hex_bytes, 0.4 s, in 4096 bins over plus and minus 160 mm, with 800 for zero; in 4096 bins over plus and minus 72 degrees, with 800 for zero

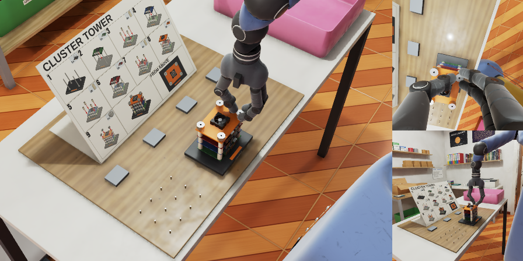R 106 948 823, -2 100 0, 90 2 -43, 5, tips 0 -14 177, 15 12 178, -15 14 178. Camera 1088, 0 78 62, 100 0 0

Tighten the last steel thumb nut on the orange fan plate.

81380D801803812C82FBC80080080080080280C800800800
